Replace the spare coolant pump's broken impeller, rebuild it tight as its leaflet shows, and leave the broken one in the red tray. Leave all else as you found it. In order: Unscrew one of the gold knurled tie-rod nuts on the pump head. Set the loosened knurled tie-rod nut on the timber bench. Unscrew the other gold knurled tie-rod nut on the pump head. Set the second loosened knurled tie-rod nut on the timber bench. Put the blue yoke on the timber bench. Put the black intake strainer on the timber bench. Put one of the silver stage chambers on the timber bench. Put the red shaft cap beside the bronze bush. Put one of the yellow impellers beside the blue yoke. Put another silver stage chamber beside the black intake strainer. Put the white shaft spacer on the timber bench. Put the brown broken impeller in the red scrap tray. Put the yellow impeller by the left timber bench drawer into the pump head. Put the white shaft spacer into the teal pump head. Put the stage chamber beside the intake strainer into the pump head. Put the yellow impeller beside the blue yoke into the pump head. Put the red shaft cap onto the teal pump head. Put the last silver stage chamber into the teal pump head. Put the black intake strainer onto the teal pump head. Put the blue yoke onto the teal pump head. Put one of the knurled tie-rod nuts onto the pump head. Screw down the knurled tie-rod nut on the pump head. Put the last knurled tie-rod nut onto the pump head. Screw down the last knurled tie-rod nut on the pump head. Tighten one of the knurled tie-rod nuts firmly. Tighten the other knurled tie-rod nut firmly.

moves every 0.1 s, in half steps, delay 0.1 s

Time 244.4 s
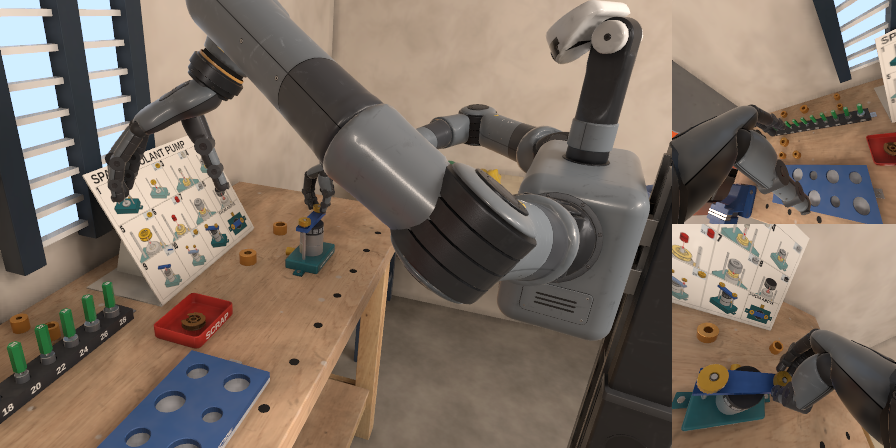C524 R494613534499600501433499575020t517529623i525564624m506567624r486543556e592564560 L451553397501600500598499520096t517513622i529394623m506393625r482393621e528540340

R503500506499586497500
R501500503501564498500
R502500501501524498500
R504500502500506500500t508521493i499492497m500491497
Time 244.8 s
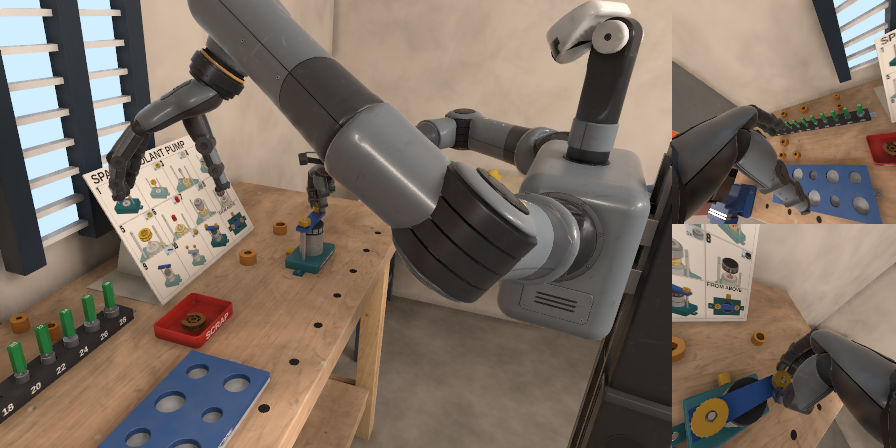C524 R494613534500600501469500595021t514528622i525565624m506566624r486543556e583567556 L451553398501600500598499520096t517513622i529394623m506393625r482393621e528540340

hold
hold
R501502503500536500500e472492485
R497502501500570500500e448468465
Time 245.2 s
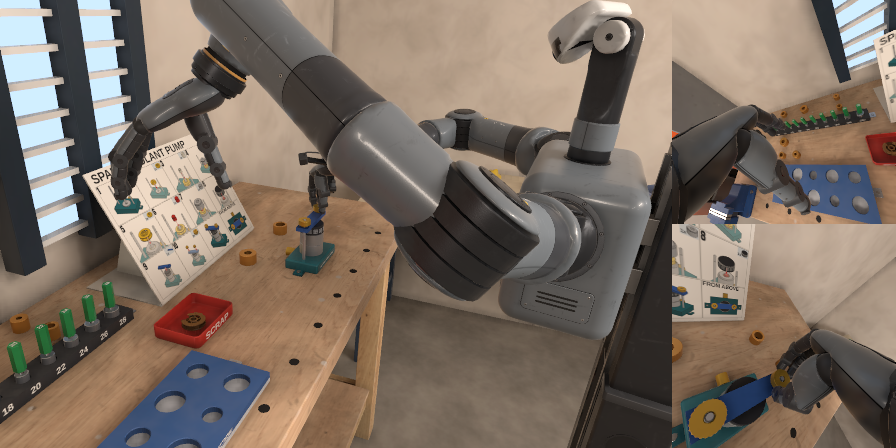C524 R495613534500600500470500595021t516528623i525567624m506564624r486543556e582567555 L452553398501600500598499520096t517513622i529394623m506393625r482393621e528540340

R495502502500584500500i499489497m500495498e440450456
R495502502500580500500e446444453
R495500502500550500500t510521493
hold
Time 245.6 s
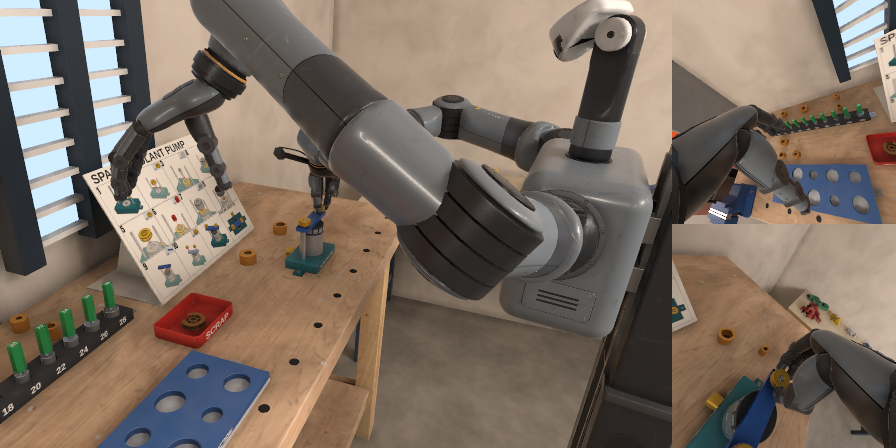C524 R495614534500600500524500597020t514528622i525566624m506563623r486543556e571558547 L452553398501600500598499520096t517513622i529394623m506393625r482393621e528539340

R498500504498504499500
R498500504
Rt510521493
Rt508516496i499492498m500496499
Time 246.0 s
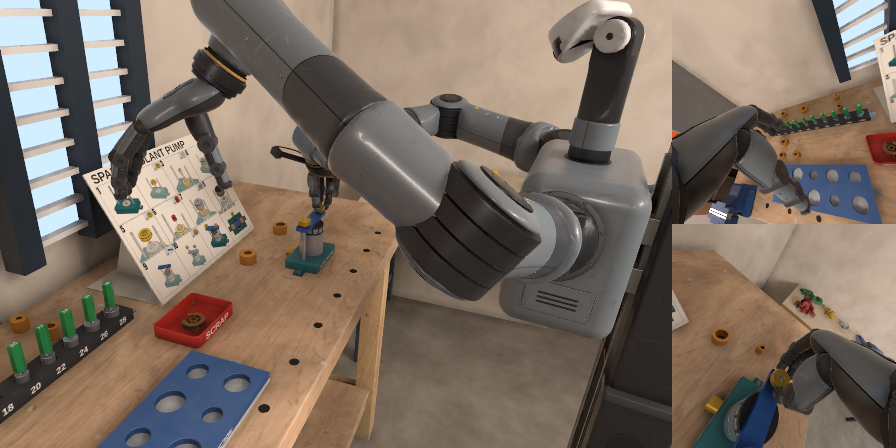C524 R495614534501600500531500595020t514528622i525566624m506563623r486543556e569557546 L452553398501600500598499520096t517513622i529394623m506393625r482393621e528539340

R496498503t503505499i500497499m500499499e499486497
Rt500499500i500501500m500501500e499482497
R496498503t500499500m500501500e499484497
R497496501500494500500t500499500i500502500m500502500e504474497
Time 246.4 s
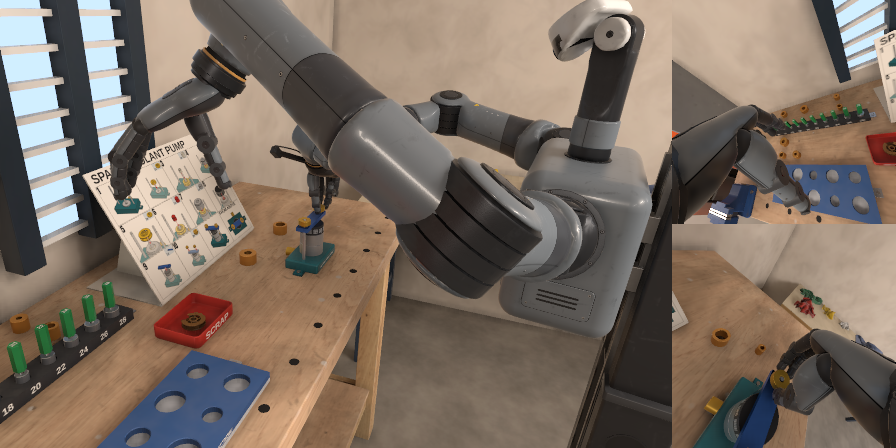C524 R495613534501600500531499595024t514526623i525567624m506564623r486543556e569555546 L452553398501600500598499520096t517513622i529394623m506393625r482393621e528539340

R497498501499456502500t501499500i500503500m500502500e524456511
R497498501499416502500t501495500i501506500m500507500r500499502
R502500501500398500500t502489500i501510500m500514500r500499505
R504502500498394499500t502490501m500511501r500499505
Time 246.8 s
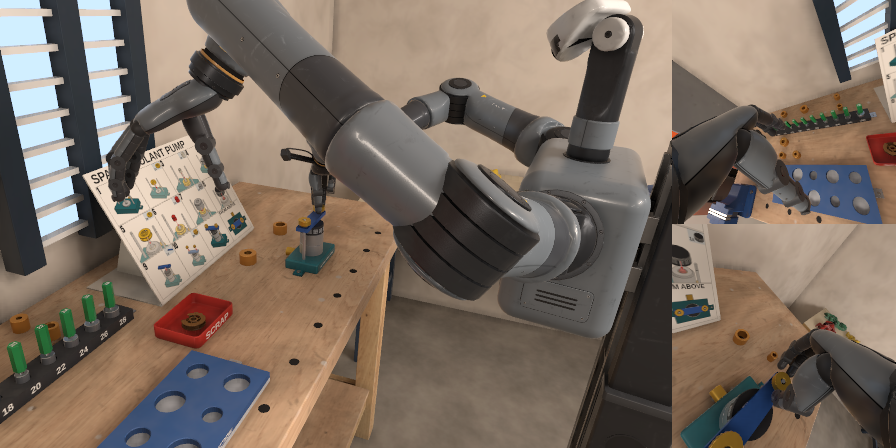C524 R494613535500600501491499600033t514522623i526572624m506570624r487542557e575548549 L452553398501600500598499520096t517513622i529394623m506393625r482393621e528539340

R503500499498392499500t502495501r500499505
R501500498499392502500i500502501r500499505
R499500497499392502500r500499505
R501500498497394501500e567498520
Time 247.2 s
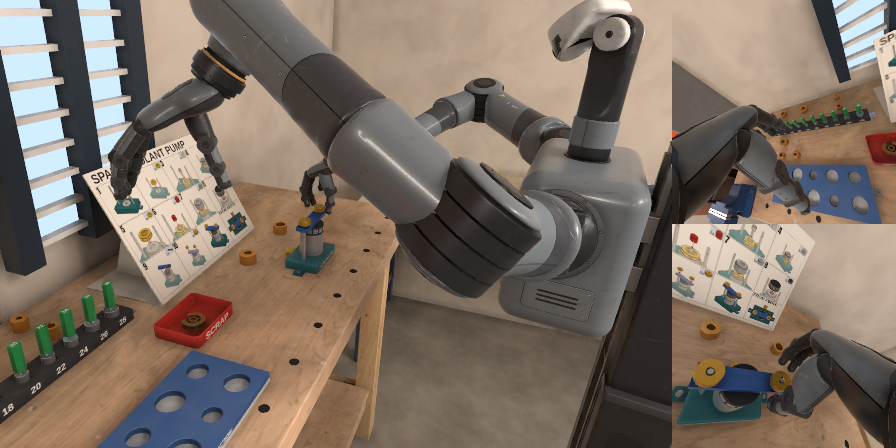C524 R494613535501600501422500563048t516515624i526579625m506579625r487541564e593548558 L452553398501600500598499520096t517513622i529394623m506393625r482393621e528539340

R501498498497402501500
R500498500499410502500
R499500502499416502500
R499500502497420501500
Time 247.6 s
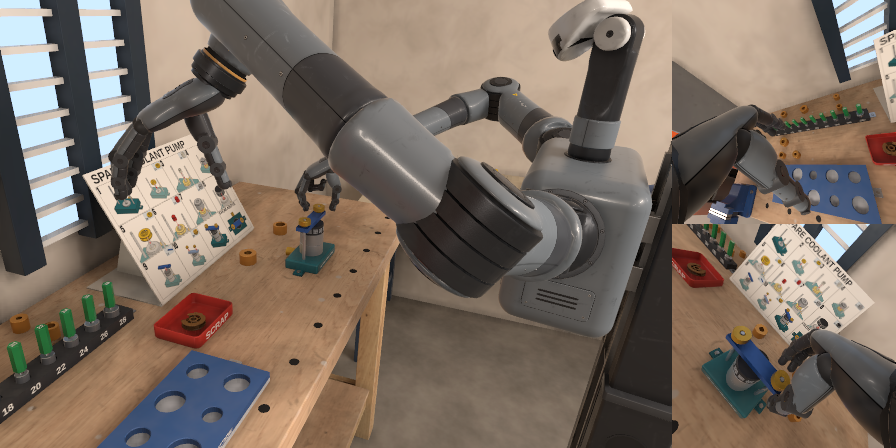C524 R495613535501600501400501497048t517515624i526579625m506579625r487540567e603548561 L452553398501600500598499520096t517513622i529394623m506393625r482393621e528539340

R497498501497424501500
R498498499500420500500e474540502
R499498497500412500500e459566501
R501500498497424501500
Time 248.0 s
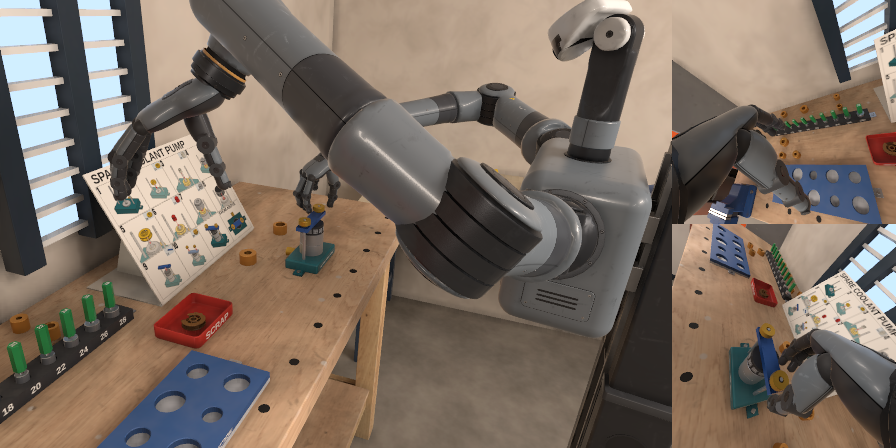C524 R494613535500600502419501441048t517515624i526579625m506579625r487540567e601551561 L452553398501600500598499520096t517513622i529394623m506393625r482393621e528539340

R501500498497460501500
hold
R501498498
hold
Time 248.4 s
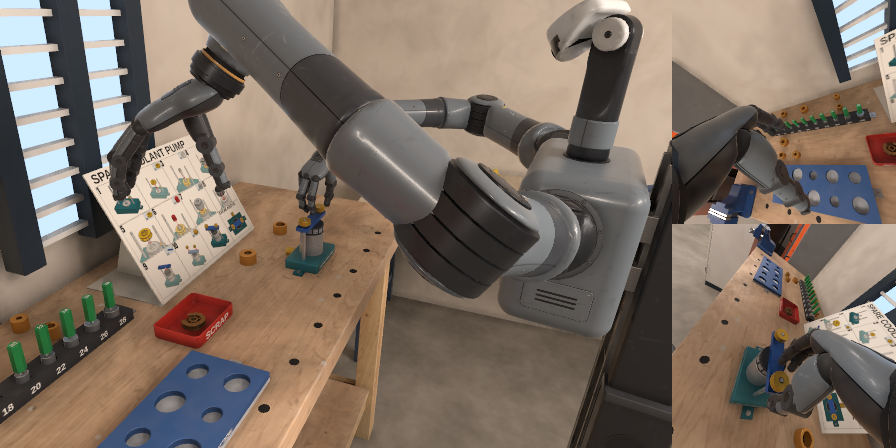C524 R494613534500600500438500422048t517515624i526579625m506579625r487540567e595558561 L452553398501600500598499520096t517513622i529394623m506393625r482393621e528539340

R499502502t500505500i499494500m500495500
R501506503t500511500i499489500m500489500
R504506502t500512500i499487500m500488500
Rt500511500i499493500m500489500
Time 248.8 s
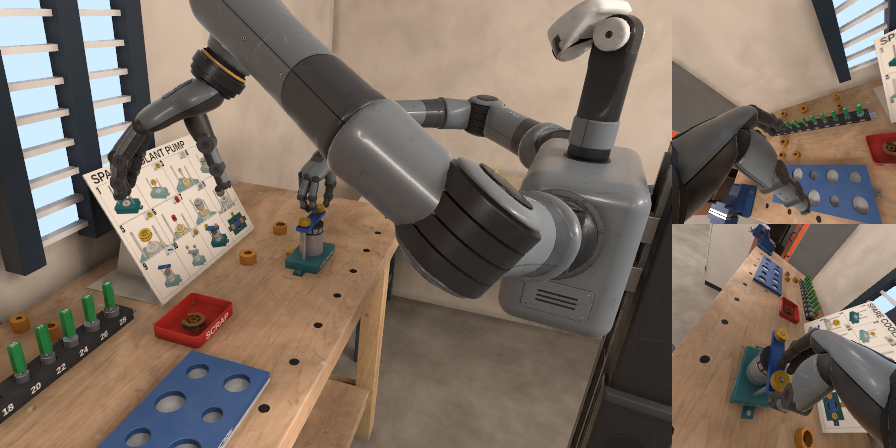C524 R494614535500600500438500422033t517522624i526571625m506571625r487540567e595559561 L452553398501600500598499520096t517513622i529394623m506393625r482393621e528539340

Rt500504500i499493500m500495500
Rt501502499i500495499m500499499
R500500500499516497500t502512496i499491497m500495497r500500498
R501502503501552498500t503522493i499487496m500490496r500500497
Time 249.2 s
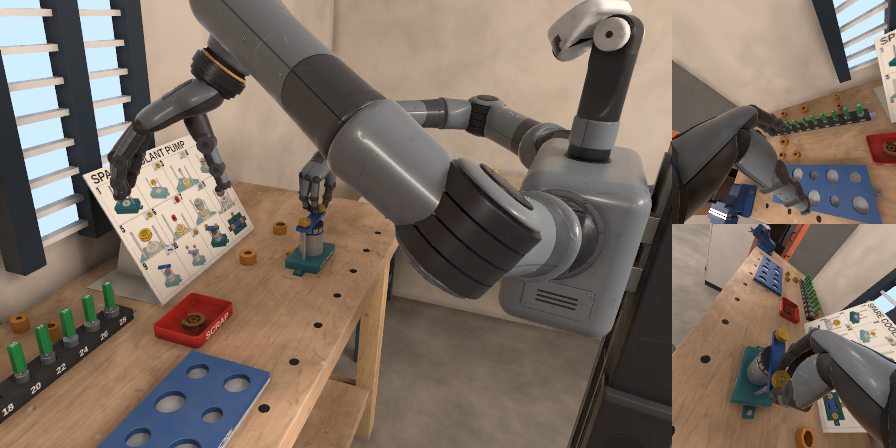C524 R495614534500600500436500423024t516525624i525566625m506566625r487540567e596559561 L452553398501600500598499520096t517513622i529394623m506393625r482393621e528539340

R502500501502578501500t503526491i499486495m500489495
R503500499500584500500t504526491i499485495m500490496r500500497
R500500500500582500500t506525492m500489496r500500497
R499500502501572503500m500487495r500500497
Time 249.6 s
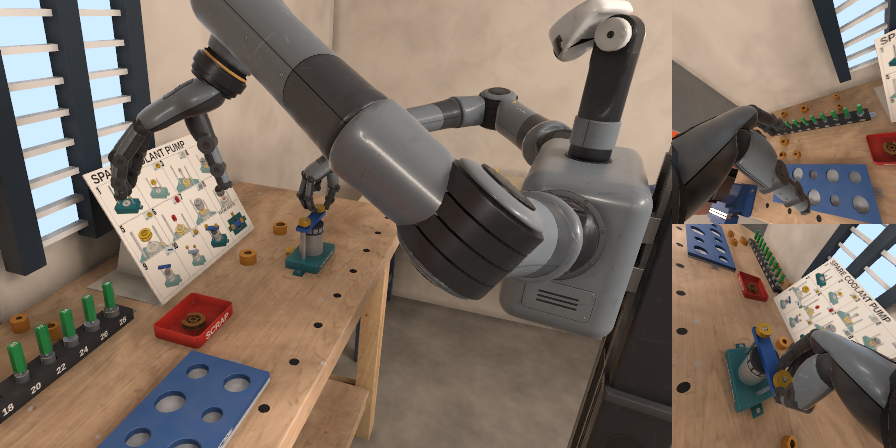C524 R495614534501600500408501460020t513528623i525565624m506566624r487540563e603554562 L452553398501600500598499520096t517513622i529394623m506393625r482393621e528539340

R498498504501542503500t510524492i499488496m500486495r500500497
R499498506499516502500
Rt510525491i499490497r500501497
hold
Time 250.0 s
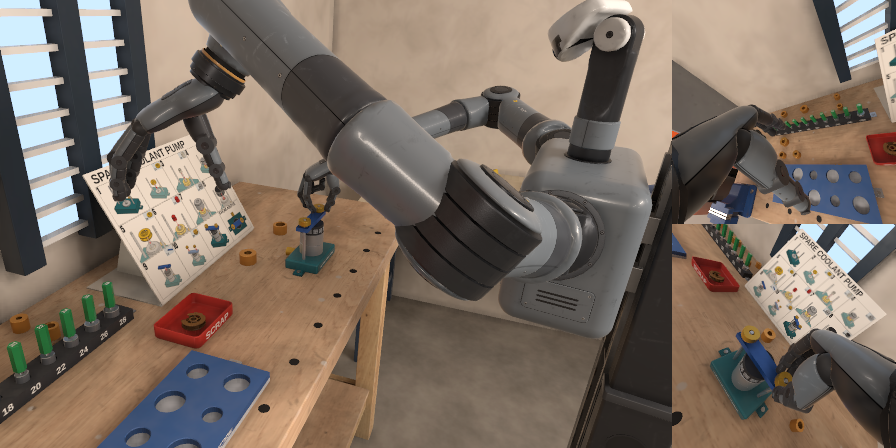C524 R495614533500600500400500492020t515528623i525562624m506567625r487541559e605553562 L452553397501600500598499520096t517513622i529394623m506393625r482393621e528539340

R500500509501514498500e501514503
R498500508501548498500t505524492m500485494r500501499e491542504
R500500509501578498500e483544502
R500500513502562501500t503523492i499491497m500482493r500501499
